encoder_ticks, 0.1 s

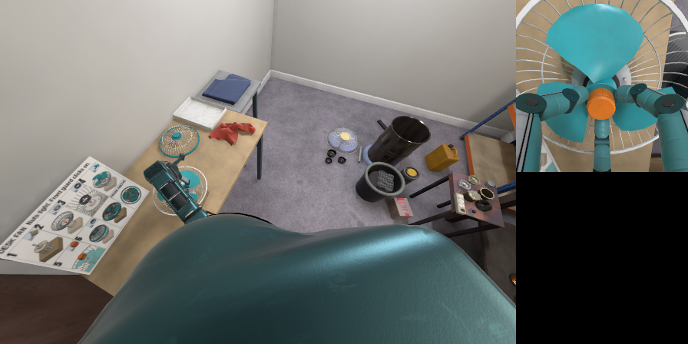R joints -18 22 83 -9 -66 -166, 553 139 178, 0 0 -100, -100 -9 0, 37, tips 0 -26 152, 23 13 153, -23 13 153. Torso joints 842. Base. Camera 89 -29 919, 44 -21 -87, -44 -90 0
1841,2301,2993,1946,1295,155,37,0,-26,152,23,13,153,-23,13,153,842,0,0,2048

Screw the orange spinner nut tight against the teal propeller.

1838,2303,2990,1933,1294,176,29,0,-22,152,18,10,153,-19,10,153,842,0,0,2048
